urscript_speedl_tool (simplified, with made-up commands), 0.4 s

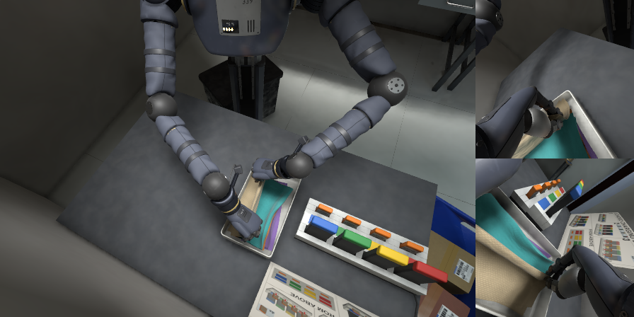R -19 817 180, -12 97 -23, 89 0 -45, 0, tips 17 34 124, 25 49 125, 7 49 125, -10 43 56, -22 41 51. L 44 829 378, 0 100 0, 89 0 -45, 0, tips 15 -36 125, 23 -49 125, 8 -49 126, -10 -42 56, -22 -42 51. Base. Camera 891, -5 88 48, 100 6 0

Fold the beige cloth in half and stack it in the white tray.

right: speedl(in_tool([0.018, 0.069, 0.060, 0.00, 0.00, 0.00]), a=5)
right: rq_move(255)
right: set_thumb([0.000, 0.000, 0.000])
right: set_index([0.000, 0.000, 0.000])
right: set_middle([0.000, 0.000, 0.000])
right: set_ring([0.000, 0.000, 0.000])
right: set_little([0.000, 0.000, 0.000])
left: speedl(in_tool([0.001, 0.070, 0.047, 0.00, 0.00, 0.00]), a=5)
left: rq_move(255)
left: set_thumb([0.000, 0.000, 0.000])
left: set_index([0.000, 0.000, 0.000])
left: set_middle([0.000, 0.000, 0.000])
left: set_ring([0.000, 0.000, 0.000])
left: set_little([0.000, 0.000, 0.000])
set_base([0.000, 0.000, 0.000])
